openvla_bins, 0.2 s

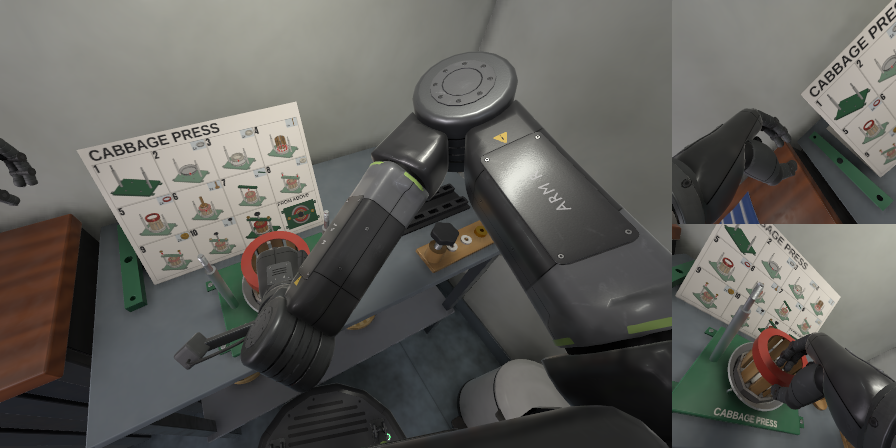R -100 107 488, -6 40 91, -26 -89 38, 28, tips 15 25 125, 24 68 125, 6 68 125, -10 40 62, -22 40 56. L -519 -58 447, -1 62 78, 23 76 -60, 29, tips 15 -25 124, 23 -69 125, 6 -69 125, -10 -40 66, -21 -39 60. Base. Head -9 49. Camera 574, 1 -62 -78

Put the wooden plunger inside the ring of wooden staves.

128 122 120 128 128 128 76 128 128 128 128 128 128 128 128 128 128 128 128 128 128 128 128 128 128 128 128 128 77 128 128 128 128 128 128 128 128 128 128 128 128 128 128 128 128 128 128 128 128
